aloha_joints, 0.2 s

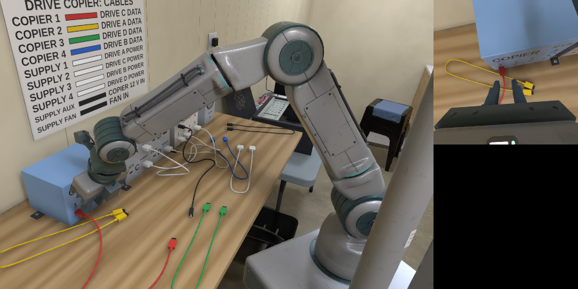R joints -58 29 8 97 -33 36 59, 380 518 73, 40 22 -89, 49 -87 0, 26. Torso joints 579. Base. Camera -248 565 548, 76 -45 -47, -48 -88 6
[-1.012, 0.504, 0.132, 1.691, -0.572, 0.627, 1.024, 0.23, 0.579, 0.000, 0.000, 0.000]

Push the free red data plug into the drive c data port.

[-1.105, 0.470, 0.058, 1.734, -0.596, 0.680, 1.226, 0.23, 0.579, 0.000, 0.000, 0.000]
